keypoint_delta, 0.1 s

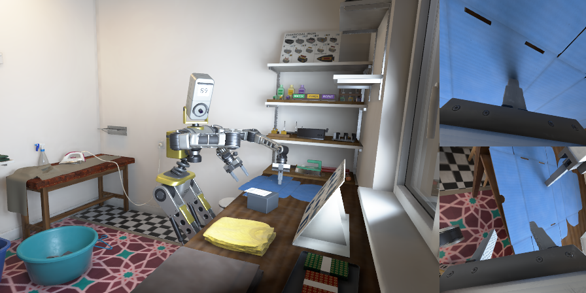R 154 458 1703, 62 78 -1, 72 -58 -39, 70. L 394 490 1708, -8 96 -27, 96 1 -26, 0. Base. Camera 507, 0 16 99, 100 -3 0

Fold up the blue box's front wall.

R502501500499500500500500500 L501508503505502502496502504 B500500500
